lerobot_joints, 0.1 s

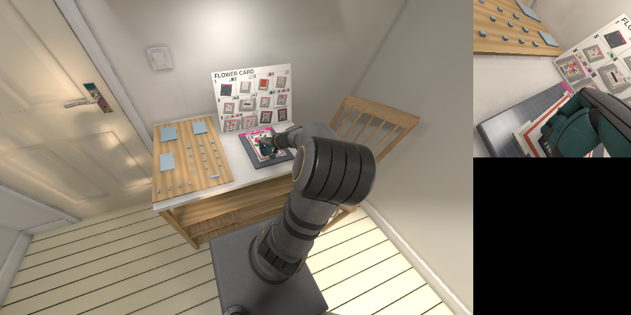R joints 56 4 24 125 53 35 -90, 432 -127 39, 5 1 -100, 96 27 5, 0, tips 18 37 68, 14 40 105, 5 36 62. Torso joints 430. Base. Head -18 50. Camera 13 135 578, 61 -20 -77, -31 -95 0
{"j1.pos": 56.0, "j2.pos": 4.4, "j3.pos": 23.7, "j4.pos": 125.0, "j5.pos": 53.5, "j6.pos": 34.6, "j7.pos": -89.7, "grip.pos": 0, "thumb_x.pos": 17.6, "thumb_y.pos": 37.1, "thumb_z.pos": 67.6, "index_x.pos": 14.5, "index_y.pos": 40.0, "index_z.pos": 104.6, "middle_x.pos": 4.9, "middle_y.pos": 36.4, "middle_z.pos": 62.1, "t1.pos": 430.4, "forward.pos": 0.0, "left.pos": 0.0, "turn_left.pos": 0.0, "pan.pos": -17.9, "tilt.pos": 50.0}

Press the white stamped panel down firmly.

{"j1.pos": 52.5, "j2.pos": 9.8, "j3.pos": 24.2, "j4.pos": 117.0, "j5.pos": 46.5, "j6.pos": 33.2, "j7.pos": -80.7, "grip.pos": 0, "thumb_x.pos": 18.1, "thumb_y.pos": 38.1, "thumb_z.pos": 68.0, "index_x.pos": 14.4, "index_y.pos": 39.4, "index_z.pos": 104.6, "middle_x.pos": 4.9, "middle_y.pos": 36.4, "middle_z.pos": 62.0, "t1.pos": 430.4, "forward.pos": 0.0, "left.pos": 0.0, "turn_left.pos": 0.0, "pan.pos": -17.8, "tilt.pos": 50.0}
